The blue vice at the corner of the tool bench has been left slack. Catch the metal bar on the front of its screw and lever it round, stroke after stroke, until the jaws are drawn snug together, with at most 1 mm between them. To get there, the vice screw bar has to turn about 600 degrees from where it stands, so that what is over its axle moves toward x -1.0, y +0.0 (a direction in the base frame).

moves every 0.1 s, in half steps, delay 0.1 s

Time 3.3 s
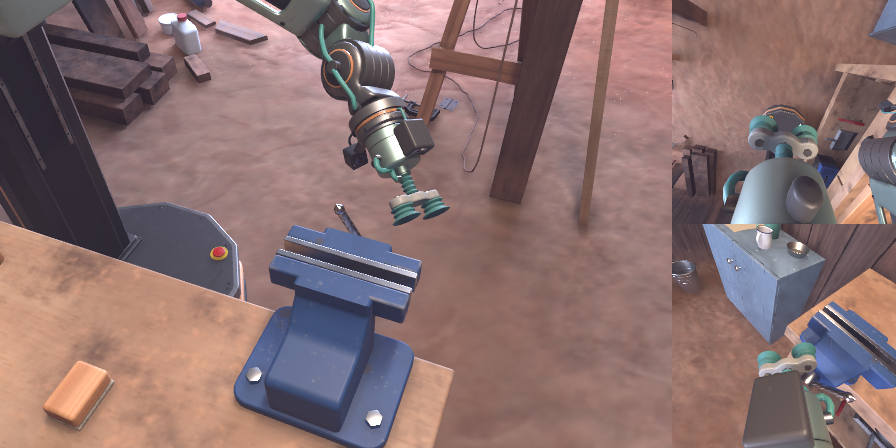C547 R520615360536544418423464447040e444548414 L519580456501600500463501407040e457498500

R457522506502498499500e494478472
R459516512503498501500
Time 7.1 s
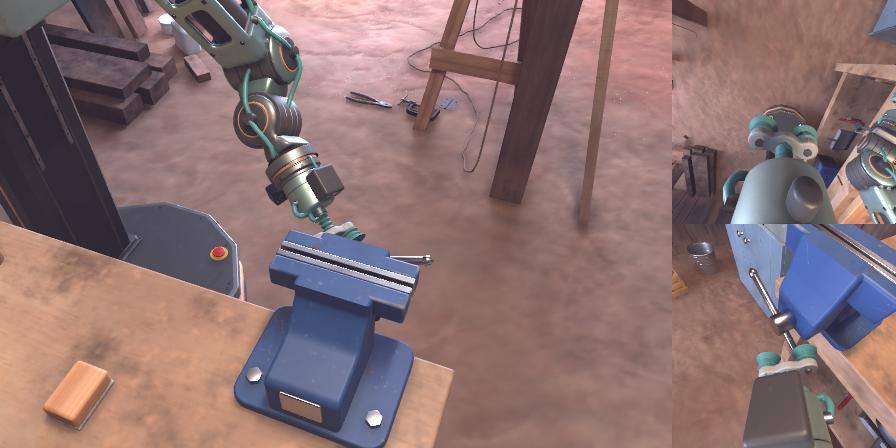C547 R500638365549550429431473433040e442545402 L519580455501600500463501407040e457498500

R532548488502496499500 L501500502
R543542483
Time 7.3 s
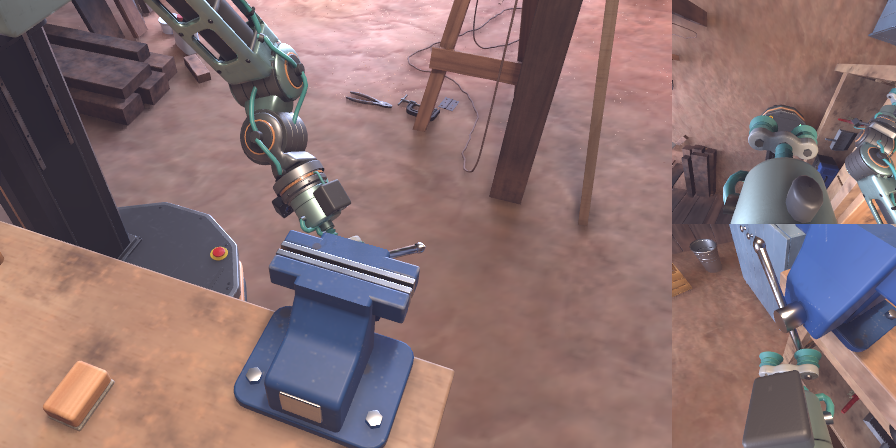C547 R502642364550551430432473432040e443548402 L519580456501600500463501407040e457498500

R551528477500500500500
R556516478498502501500
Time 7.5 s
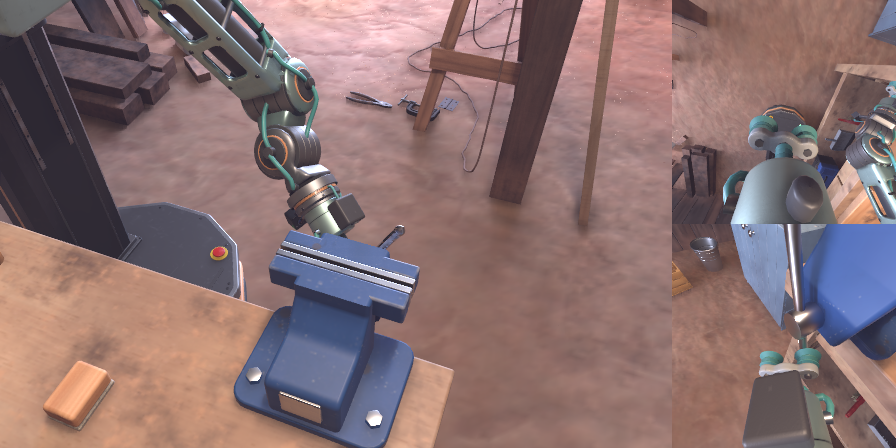C547 R507646362550551430432473432040e443553401 L519580456501600500463501407040e457498500

R561498475496506500500
R558486468495508502500
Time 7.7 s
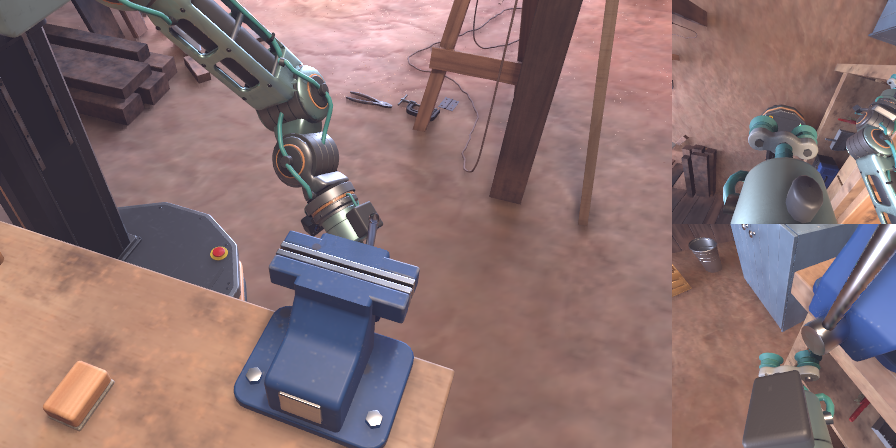C547 R513647360549550429431472433040e444559402 L519580456501600500463501407040e457498500

R555472471495508502500
R543468474495506502500
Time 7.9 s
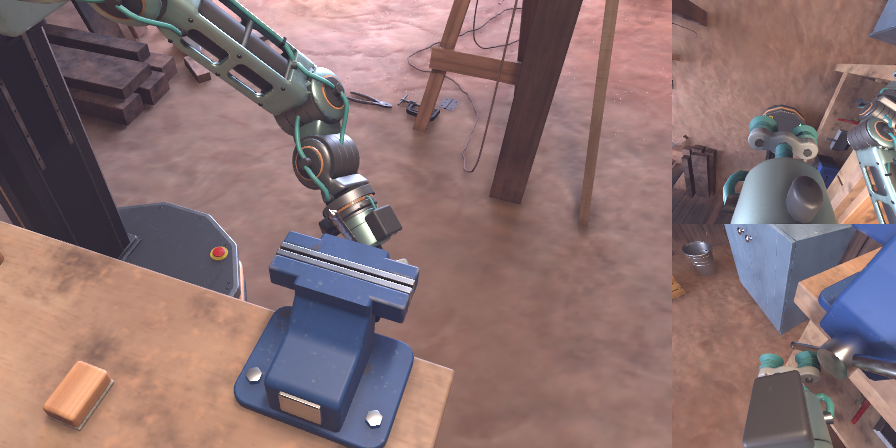C547 R518645358546549426429471436040e444564404 L519580456501600500463501407040e457498500

R532468479497506503500
R518472487497506503500
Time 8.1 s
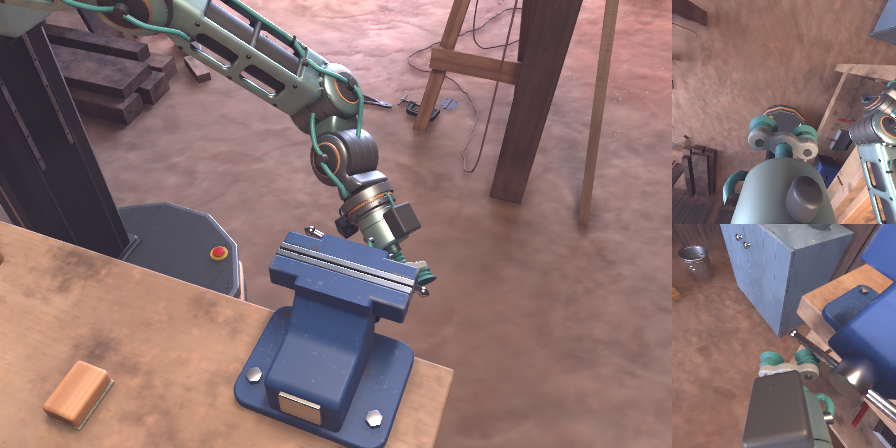C547 R522642356544548424428469438040e444568406 L519580456501600500463501407040e457498500

R512476493
R505484496498502501500 L498498501
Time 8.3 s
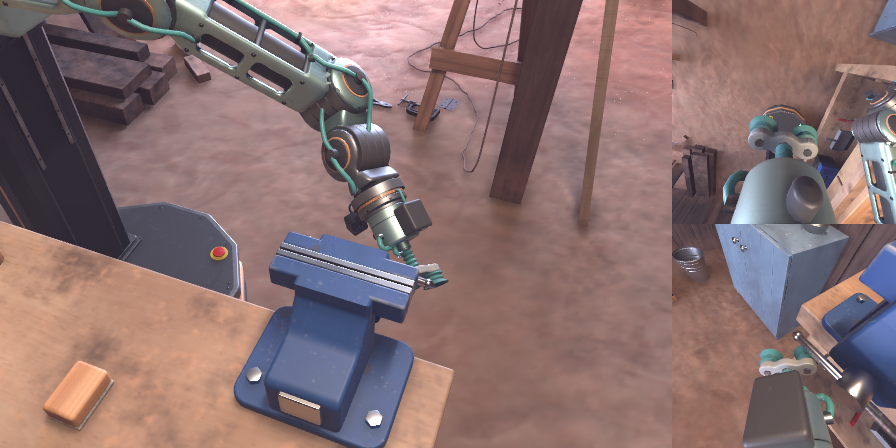C547 R524640355542548423427468440040e444570407 L519580456501600500463501407040e457498500

R504488494
R503492497
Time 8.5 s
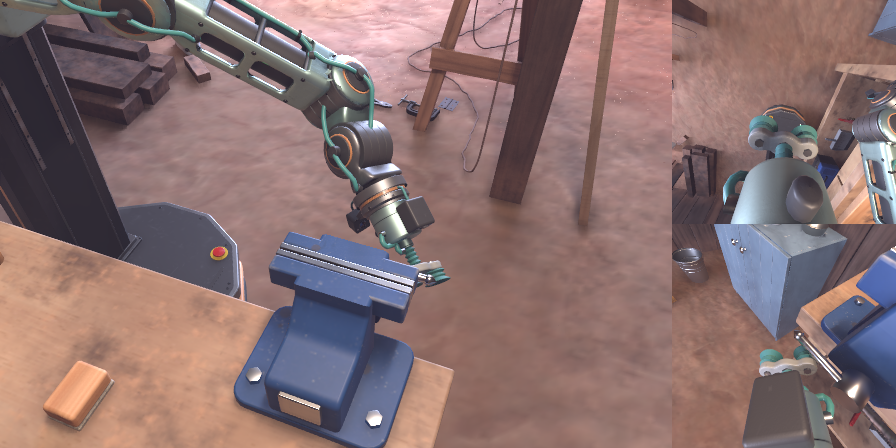C547 R524639355541547422426467441040e444570407 L519580456501600500463501407040e457498500

hold
R499492498
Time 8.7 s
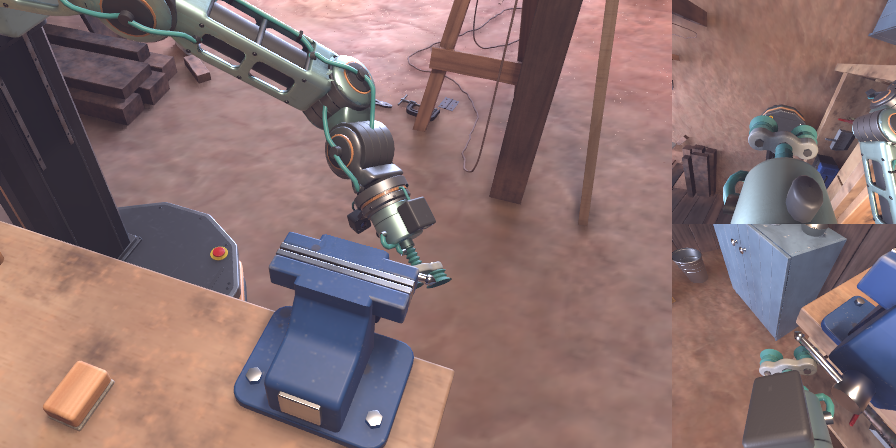C547 R525639354541547422426467441040e444571407 L520580456501600500463501407040e457498500

hold
hold
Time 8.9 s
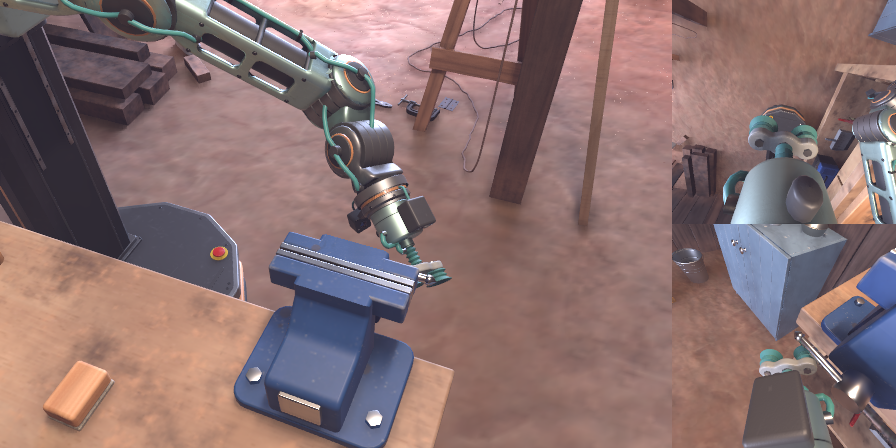C547 R525638355541547422426467441040e444570407 L520580456501600500463501407040e457498500

R500498500
R498506505500498500500 L497500499
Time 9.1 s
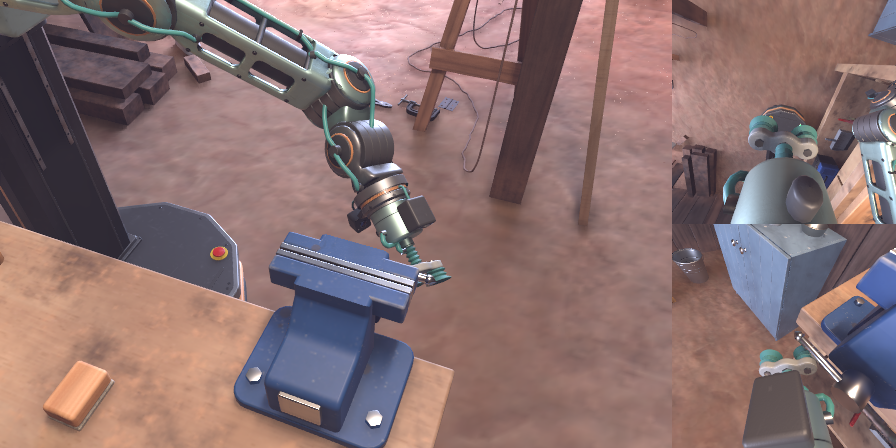C547 R525638355541547422426467441040e444570407 L520580456501600500463501407040e457498500

R501510522502496499500
R507512541
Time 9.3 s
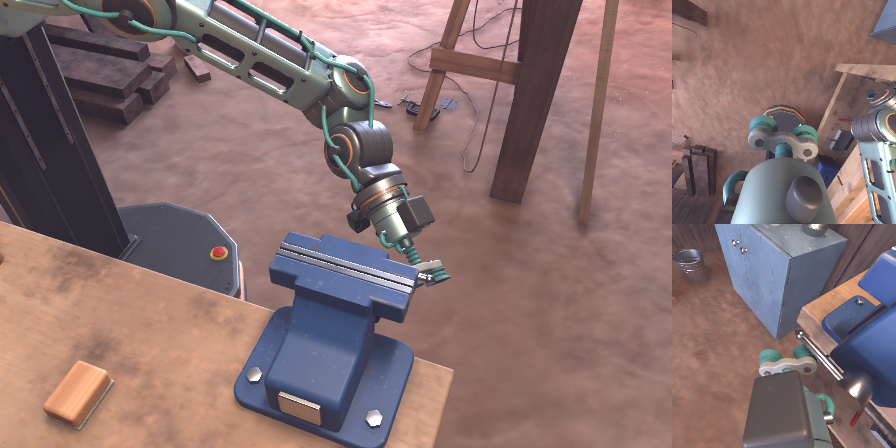C547 R525639355542547422426468440040e444571408 L519580456501600500463501407040e457498500

R514506562510496507500
R518498575519492513500
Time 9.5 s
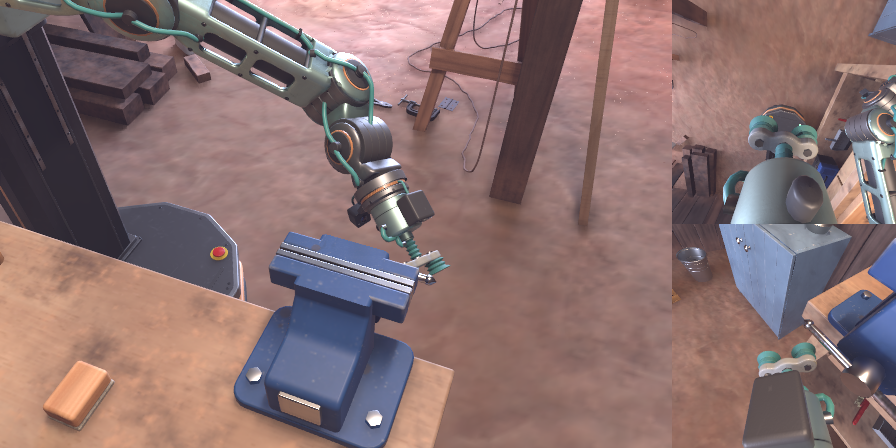C547 R526641361543548424427468439040e444572409 L519580456501600500463501407040e457498500

R514482575524492520500
R502472574527492521500
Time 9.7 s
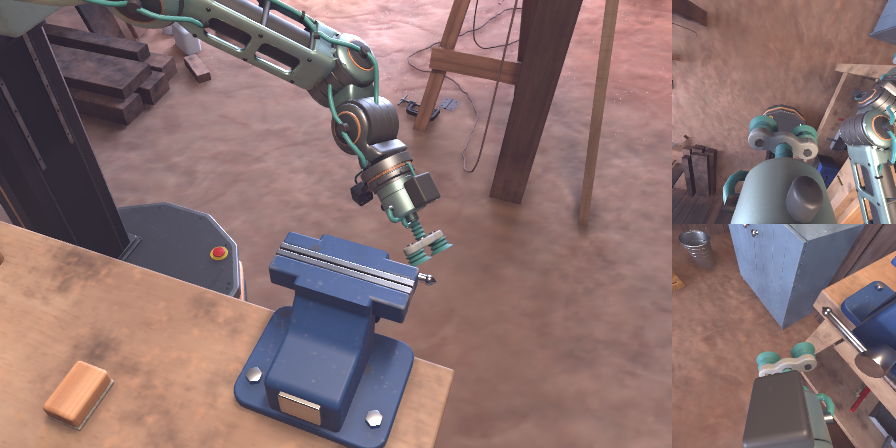C547 R528640369542557429431469434040e445569412 L519580456501600500463501407040e457498500

R490462566527492521500
R479454557527492521500
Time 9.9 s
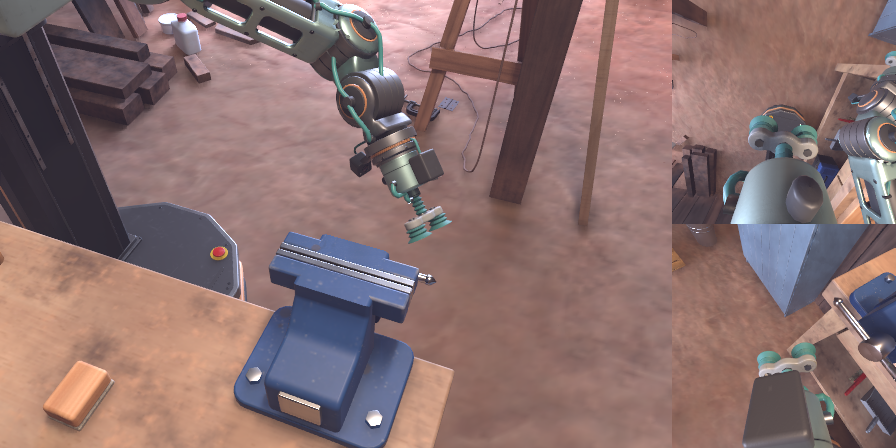C547 R528636377540566436436471429040e445563413 L519580456501600500463501407040e457498500

R471448548524492520500
R467446539521494517500
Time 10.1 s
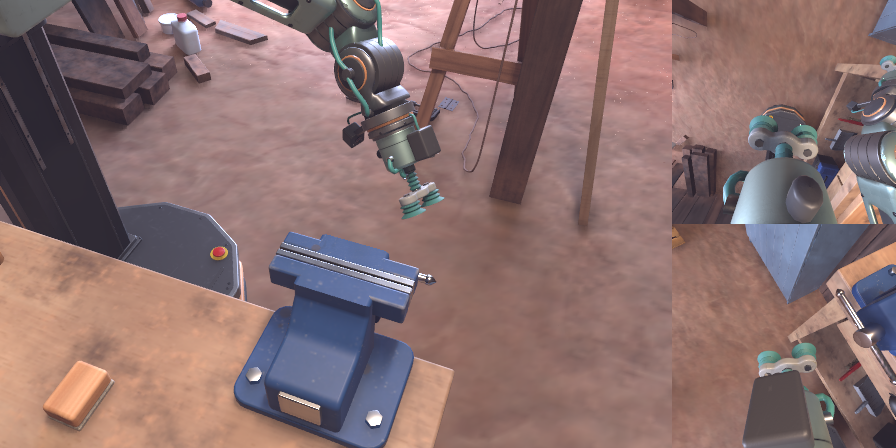C547 R525631383536574444440473425040e445553412 L519580456501600500463501407040e457498500

R467450530517494514500
R470458522516496511500
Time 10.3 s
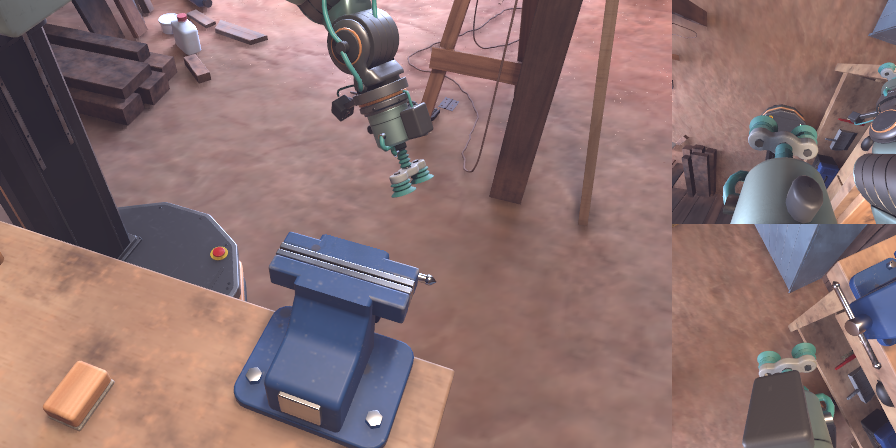C547 R522626387533580450443475422040e443543410 L519580456501600500463501407040e457498500

R478472514510498509500e488466477
Re494490487
